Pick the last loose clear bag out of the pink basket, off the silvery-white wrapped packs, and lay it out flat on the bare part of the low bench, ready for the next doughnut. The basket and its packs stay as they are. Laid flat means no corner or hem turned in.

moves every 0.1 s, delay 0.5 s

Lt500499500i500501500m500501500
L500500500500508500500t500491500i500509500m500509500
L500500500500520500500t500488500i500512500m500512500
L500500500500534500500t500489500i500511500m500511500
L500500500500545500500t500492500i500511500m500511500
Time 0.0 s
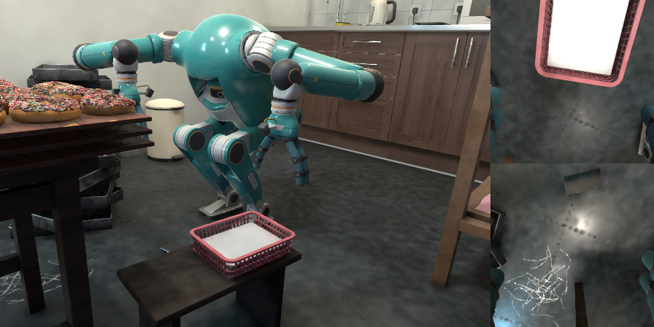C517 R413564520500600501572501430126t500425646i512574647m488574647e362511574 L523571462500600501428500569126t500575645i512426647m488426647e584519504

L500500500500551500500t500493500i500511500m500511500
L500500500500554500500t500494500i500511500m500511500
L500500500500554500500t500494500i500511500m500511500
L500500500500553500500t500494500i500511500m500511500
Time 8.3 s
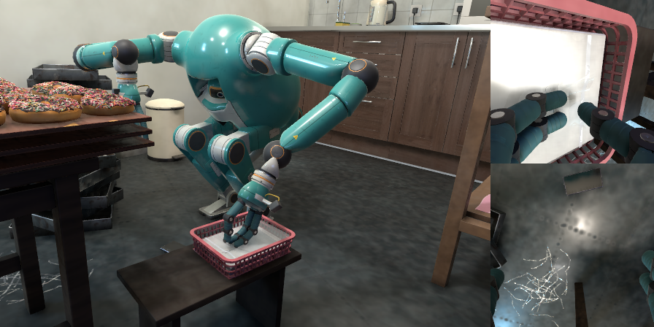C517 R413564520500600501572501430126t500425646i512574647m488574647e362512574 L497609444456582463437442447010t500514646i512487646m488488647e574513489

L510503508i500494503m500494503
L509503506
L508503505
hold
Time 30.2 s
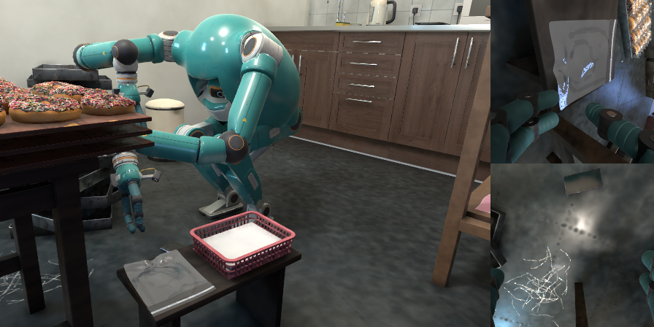C517 R413564520500600501572501430126t500425646i512574647m488574647e362511575 L440600440533572439534431436025t500521646i512480647m488480647e493565494

done
